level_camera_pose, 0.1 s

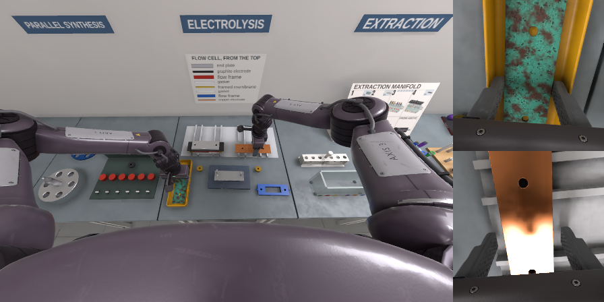R 148 670 446, 0 100 0, 2 0 100, 74. L -216 680 266, 0 100 0, -100 0 -1, 57. Base. Head 0 57. Camera 1547, 0 84 54, 100 0 0
R537668361500600500502500600074 L446670317500600500400500499057 B500500500 E500500

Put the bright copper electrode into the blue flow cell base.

R537668361500600500502500600047 E500499
